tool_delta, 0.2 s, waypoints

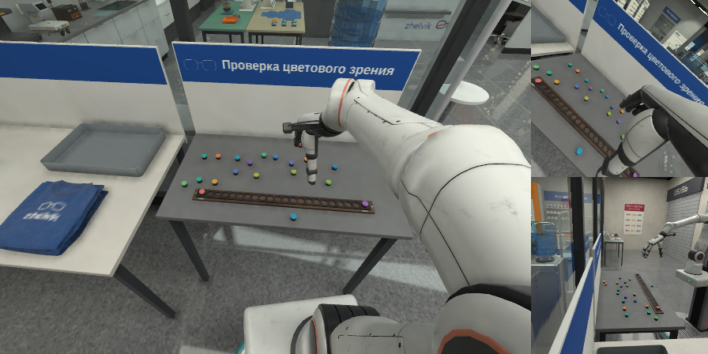R 121 480 519, 0 100 0, -11 0 99, 136, tips 21 -16 175, 30 148 177, 6 149 178, -18 150 173, -40 147 146. Base. Camera 787, 0 73 68, 100 0 0

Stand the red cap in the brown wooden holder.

R501500500500500500500 B514553457
